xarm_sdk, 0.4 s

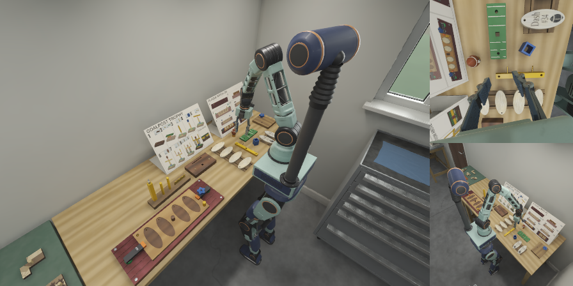R 375 -123 115, 0 2 -100, -97 -23 -1, 60. Base. Camera -223 813 942, 51 -56 -65, -74 -67 0
arm.set_servo_cartesian([375.2, -123.0, 115.3, -179.6, 1.0, -76.8])
arm.set_gripper_position(367)
base.move(0.0, 0.0, 0.0)

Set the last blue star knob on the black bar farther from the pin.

arm.set_servo_cartesian([393.5, -243.8, 115.4, -179.6, 0.4, -64.2])
base.move(0.0, 0.2, 0.0)
